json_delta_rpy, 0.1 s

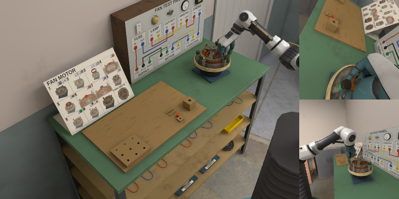R 497 -493 157, 0 0 -100, 64 77 0, 7, tips 16 32 124, 16 64 125, 7 44 72, -10 41 64, -22 39 58. Base. Camera 212 905 1098, 36 -65 -67, -89 -45 -4

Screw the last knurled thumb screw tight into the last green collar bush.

{"arm": {"grip": 0.00, "thumb": {"thumb_x": 0.1, "thumb_y": 1.9, "thumb_z": -0.8}, "index": {"index_x": 0.4, "index_y": -1.6, "index_z": -0.7}, "middle": {"middle_x": 0.0, "middle_y": 0.1, "middle_z": -1.5}, "ring": {"ring_x": 0.0, "ring_y": 0.0, "ring_z": -1.8}, "little": {"little_x": 0.5, "little_y": 0.9, "little_z": -1.1}}}
